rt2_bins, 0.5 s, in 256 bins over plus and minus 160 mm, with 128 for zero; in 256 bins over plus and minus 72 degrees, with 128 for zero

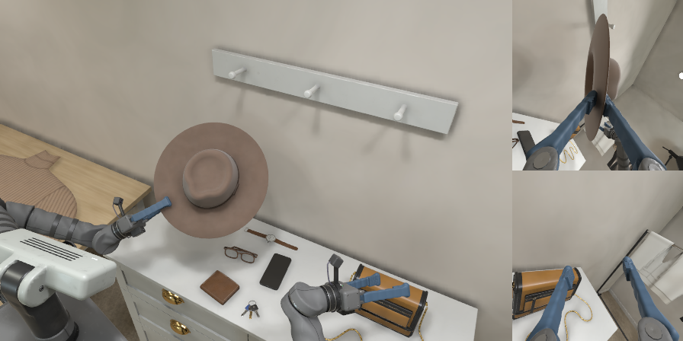R 664 -374 335, 86 -50 -14, -31 -72 62, 100. L 473 294 342, 74 -49 46, -65 -36 67, 3. Camera -10 -525 1201, 58 52 -63, 67 -74 0

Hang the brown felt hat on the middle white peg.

0 128 128 128 128 128 128 49 192 78 195 146 108 118 255
